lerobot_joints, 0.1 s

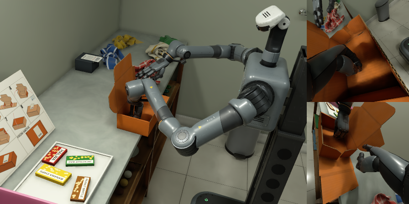R joints 29 71 -31 119 76 -51 0, 566 -195 899, 9 9 -99, 69 72 13, 49, tips 34 82 88, 33 143 97, 6 152 102, -22 146 96. L joints 43 37 -40 97 70 -79 -30, 567 72 819, -2 16 -99, -16 97 16, 0, tips 16 -42 123, 24 -52 123, 6 -51 124, -13 -51 121. Torso joints 585. Base. Camera 193 1368 1723, 20 -84 -51, -95 -29 11
{"right_j1.pos": 28.7, "right_j2.pos": 71.3, "right_j3.pos": -30.8, "right_j4.pos": 119.5, "right_j5.pos": 76.2, "right_j6.pos": -50.8, "right_j7.pos": -0.1, "right_grip.pos": 51, "right_thumb_x.pos": 34.5, "right_thumb_y.pos": 82.0, "right_thumb_z.pos": 87.8, "right_index_x.pos": 33.3, "right_index_y.pos": 142.6, "right_index_z.pos": 96.9, "right_middle_x.pos": 5.6, "right_middle_y.pos": 152.0, "right_middle_z.pos": 102.0, "right_ring_x.pos": -22.0, "right_ring_y.pos": 145.7, "right_ring_z.pos": 95.7, "left_j1.pos": 42.6, "left_j2.pos": 36.6, "left_j3.pos": -39.9, "left_j4.pos": 97.4, "left_j5.pos": 69.9, "left_j6.pos": -79.5, "left_j7.pos": -30.2, "left_grip.pos": 0, "left_thumb_x.pos": 16.2, "left_thumb_y.pos": -41.7, "left_thumb_z.pos": 123.3, "left_index_x.pos": 24.0, "left_index_y.pos": -52.3, "left_index_z.pos": 123.4, "left_middle_x.pos": 5.6, "left_middle_y.pos": -50.8, "left_middle_z.pos": 124.2, "left_ring_x.pos": -12.9, "left_ring_y.pos": -51.2, "left_ring_z.pos": 121.1, "t1.pos": 585.0, "forward.pos": 0.0, "left.pos": 0.0, "turn_left.pos": 0.0}

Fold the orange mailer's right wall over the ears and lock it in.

{"right_j1.pos": 17.6, "right_j2.pos": 79.3, "right_j3.pos": -23.4, "right_j4.pos": 123.5, "right_j5.pos": 87.6, "right_j6.pos": -44.7, "right_j7.pos": -12.4, "right_grip.pos": 52, "right_thumb_x.pos": 34.4, "right_thumb_y.pos": 81.0, "right_thumb_z.pos": 88.5, "right_index_x.pos": 33.7, "right_index_y.pos": 142.6, "right_index_z.pos": 96.8, "right_middle_x.pos": 5.6, "right_middle_y.pos": 152.6, "right_middle_z.pos": 101.3, "right_ring_x.pos": -21.9, "right_ring_y.pos": 145.9, "right_ring_z.pos": 95.7, "left_j1.pos": 42.2, "left_j2.pos": 36.6, "left_j3.pos": -40.3, "left_j4.pos": 96.7, "left_j5.pos": 69.6, "left_j6.pos": -79.2, "left_j7.pos": -30.8, "left_grip.pos": 1, "left_thumb_x.pos": 16.5, "left_thumb_y.pos": -46.0, "left_thumb_z.pos": 121.8, "left_index_x.pos": 24.0, "left_index_y.pos": -53.7, "left_index_z.pos": 123.8, "left_middle_x.pos": 5.6, "left_middle_y.pos": -49.8, "left_middle_z.pos": 123.8, "left_ring_x.pos": -13.0, "left_ring_y.pos": -51.2, "left_ring_z.pos": 121.1, "t1.pos": 584.9, "forward.pos": 0.0, "left.pos": 0.0, "turn_left.pos": 0.0}
